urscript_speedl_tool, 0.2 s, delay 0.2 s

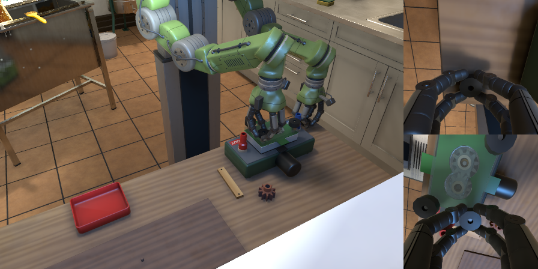R 160 554 714, 0 100 0, 72 0 -69, 8, tips 19 -12 147, 18 12 146, -18 12 147, -18 -12 147. L 353 670 919, 0 100 0, -88 0 -48, 7, tips 18 12 145, 18 -11 146, -18 -12 146, -18 13 145. Base. Camera 1548, -2 61 79, 100 3 0

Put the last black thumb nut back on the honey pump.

speedl(in_tool([0.000, -0.002, -0.004, 0.02, 0.00, 1.21]), a=5) # right
rq_move(221) # right
set_thumb([0.005, -0.030, 0.000]) # right
set_index([0.000, 0.034, 0.001]) # right
set_middle([0.000, 0.039, 0.002]) # right
set_ring([0.000, -0.037, 0.002]) # right
speedl(in_tool([0.000, 0.000, 0.000, 0.00, 0.00, 0.00]), a=5) # left
rq_move(255) # left
set_thumb([0.000, 0.000, 0.000]) # left
set_index([0.000, 0.000, 0.000]) # left
set_middle([0.000, 0.000, 0.000]) # left
set_ring([0.000, 0.000, 0.000]) # left
set_base([0.000, 0.000, 0.00])
